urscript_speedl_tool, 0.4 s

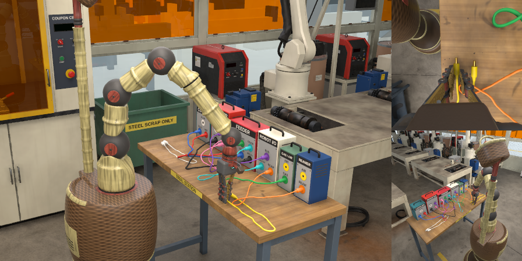R 134 938 1792, -6 100 4, 83 2 56, 13. Base. Camera 958, 0 34 94, 100 -1 0

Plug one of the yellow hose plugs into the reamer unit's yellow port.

speedl(in_tool([0.001, -0.001, -0.105, 0.01, 0.00, 0.00]), a=5)
rq_move(254)
set_base([0.000, 0.000, 0.000])
